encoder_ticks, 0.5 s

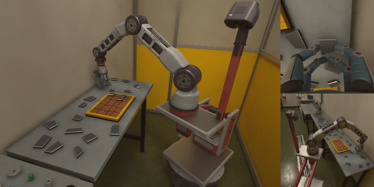R joints 73 48 79 -2 52 -9, 485 -642 47, -2 -1 -100, 44 -90 0, 36, tips 18 -25 147, 18 27 146, -18 7 141, -18 -9 141. Torso joints 361. Base. Camera 1051 476 546, -59 -68 -43, -76 65 2
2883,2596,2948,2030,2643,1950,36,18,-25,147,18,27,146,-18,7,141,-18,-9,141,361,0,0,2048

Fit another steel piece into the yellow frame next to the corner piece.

2786,2443,3230,1918,2493,2070,21,18,-11,142,18,8,140,-18,8,141,-18,-9,141,361,0,0,2048
